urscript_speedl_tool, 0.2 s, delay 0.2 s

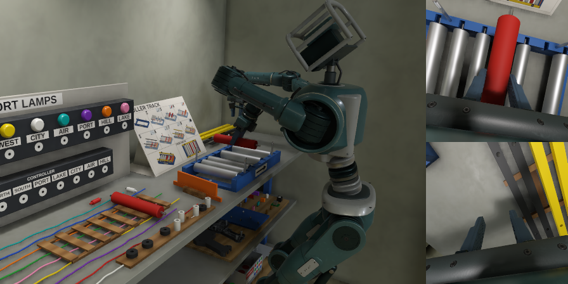R 143 394 1980, 0 100 0, -68 0 73, 44. L 111 415 1529, -37 90 21, 50 0 86, 37. Base. Camera 1365, 1 27 96, 100 -4 0

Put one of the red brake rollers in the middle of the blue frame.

speedl(in_tool([0.000, 0.000, 0.000, 0.00, 0.00, 0.00]), a=5) # right
rq_move(153) # right
speedl(in_tool([-0.050, 0.002, 0.100, 0.00, 0.00, 0.00]), a=5) # left
rq_move(199) # left
set_base([0.000, 0.000, 0.00])
